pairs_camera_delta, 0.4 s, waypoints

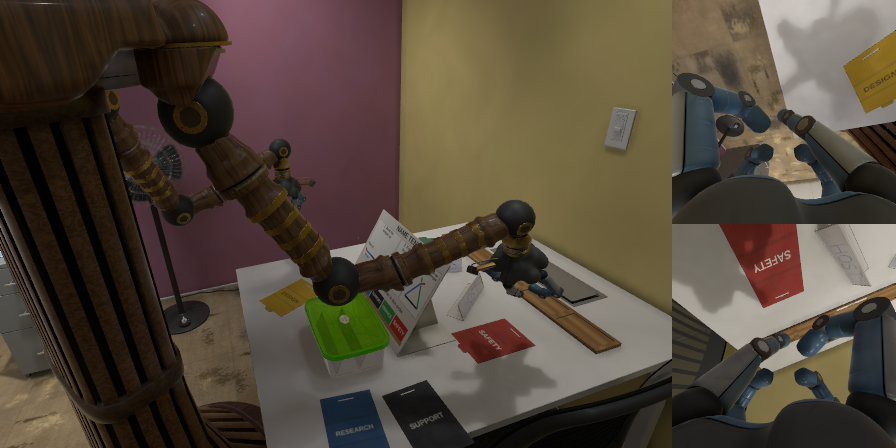R 487 180 1039, 34 68 65, 61 -68 39, 15, tips 0 0 178, 34 0 132, 0 34 132, -35 0 132. L -192 -18 1560, 5 91 42, 76 24 -60, 15, tips 0 0 179, 35 0 132, 0 -34 132, -34 0 132. Base. Camera 814, -5 -91 -42

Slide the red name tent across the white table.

R: position x=+5 y=+98 z=+43 rotation rx=+0.0 ry=+0.3 rz=-0.3 index index_x=+0 index_y=+0 index_z=+0 middle middle_x=+0 middle_y=+0 middle_z=+0 ring ring_x=+0 ring_y=+0 ring_z=+0 | L: position x=+0 y=+0 z=+0 rotation rx=+0.0 ry=+0.0 rz=+0.1 grip=+1 index index_x=+0 index_y=+0 index_z=+0 middle middle_x=+0 middle_y=+0 middle_z=+0 ring ring_x=+0 ring_y=+0 ring_z=+0 | base forward=+0 left=+0 turn_left=+0.0
